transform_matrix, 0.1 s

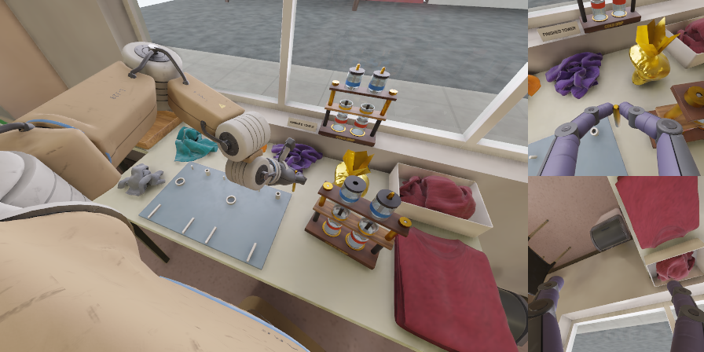R 460 -431 371, 40 -10 -91, 26 97 0, 126, tips 0 -74 146, 0 74 147. L 469 207 194, 76 -9 -64, -11 -99 1, 4, tips 0 11 145, 0 -10 146. Base. Head 36 48. Camera 91 46 626, 54 39 -74, 59 -81 0
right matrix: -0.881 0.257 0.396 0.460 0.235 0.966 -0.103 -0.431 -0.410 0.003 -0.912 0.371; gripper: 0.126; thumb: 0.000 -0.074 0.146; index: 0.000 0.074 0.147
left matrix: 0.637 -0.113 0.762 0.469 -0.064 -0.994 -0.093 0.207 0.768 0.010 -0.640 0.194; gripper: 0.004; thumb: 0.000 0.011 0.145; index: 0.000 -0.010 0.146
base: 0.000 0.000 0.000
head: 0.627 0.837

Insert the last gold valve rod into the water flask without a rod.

right matrix: -0.881 0.256 0.397 0.461 0.235 0.967 -0.102 -0.431 -0.410 0.003 -0.912 0.370
left matrix: 0.636 -0.130 0.761 0.471 -0.086 -0.991 -0.098 0.180 0.767 -0.003 -0.641 0.246; gripper: 0.000; thumb: 0.000 -0.004 0.138; index: 0.000 0.012 0.134
head: 0.626 0.837
